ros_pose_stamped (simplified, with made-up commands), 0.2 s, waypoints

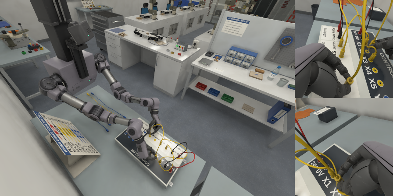R 809 -145 92, 59 40 -70, 39 -90 -19, 0, tips 12 37 124, 21 57 125, 5 45 63, -12 43 56, -28 40 51. L 708 -6 92, -16 -70 -70, -98 2 21, 1, tips 12 -35 124, 21 -56 125, 5 -45 63, -12 -43 56, -28 -40 51. Base. Camera 902 -507 936, -32 65 -68, 87 50 6
right_pose: {position: {x: 0.8087, y: -0.1446, z: 0.0917}, orientation: {x: -0.911, y: -0.150, z: -0.349, w: 0.161}}
right_gripper: {position: 0.0000}
right_thumb: {thumb_x: 0.0118, thumb_y: 0.0368, thumb_z: 0.1241}
right_index: {index_x: 0.0213, index_y: 0.0573, index_z: 0.1254}
right_middle: {middle_x: 0.0050, middle_y: 0.0448, middle_z: 0.0631}
right_ring: {ring_x: -0.0118, ring_y: 0.0433, ring_z: 0.0560}
right_little: {little_x: -0.0278, little_y: 0.0403, little_z: 0.0511}
left_pose: {position: {x: 0.7083, y: -0.0060, z: 0.0916}, orientation: {x: 0.674, y: -0.630, z: 0.195, w: 0.334}}
left_gripper: {position: 0.0005}
left_thumb: {thumb_x: 0.0118, thumb_y: -0.0348, thumb_z: 0.1240}
left_index: {index_x: 0.0212, index_y: -0.0556, index_z: 0.1253}
left_middle: {middle_x: 0.0050, middle_y: -0.0450, middle_z: 0.0629}
left_ring: {ring_x: -0.0118, ring_y: -0.0427, ring_z: 0.0558}
left_little: {little_x: -0.0277, little_y: -0.0401, little_z: 0.0508}
base: {forward: 0.0000, left: 0.0000, turn_left: 0.000}

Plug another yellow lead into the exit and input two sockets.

right_pose: {position: {x: 0.8085, y: -0.1444, z: 0.0871}, orientation: {x: -0.911, y: -0.150, z: -0.349, w: 0.160}}
right_gripper: {position: 0.0003}
right_thumb: {thumb_x: 0.0152, thumb_y: 0.0439, thumb_z: 0.1220}
right_index: {index_x: 0.0203, index_y: 0.0500, index_z: 0.1232}
right_middle: {middle_x: 0.0050, middle_y: 0.0450, middle_z: 0.0637}
right_ring: {ring_x: -0.0118, ring_y: 0.0423, ring_z: 0.0560}
right_little: {little_x: -0.0278, little_y: 0.0393, little_z: 0.0511}
left_pose: {position: {x: 0.7085, y: -0.0059, z: 0.0888}, orientation: {x: 0.674, y: -0.629, z: 0.195, w: 0.334}}
left_gripper: {position: 0.0000}
left_thumb: {thumb_x: 0.0154, thumb_y: -0.0410, thumb_z: 0.1228}
left_index: {index_x: 0.0202, index_y: -0.0494, index_z: 0.1232}
left_middle: {middle_x: 0.0050, middle_y: -0.0450, middle_z: 0.0639}
left_ring: {ring_x: -0.0116, ring_y: -0.0429, ring_z: 0.0566}
left_little: {little_x: -0.0275, little_y: -0.0404, little_z: 0.0515}
base: {forward: -0.0001, left: 0.0002, turn_left: 0.000}
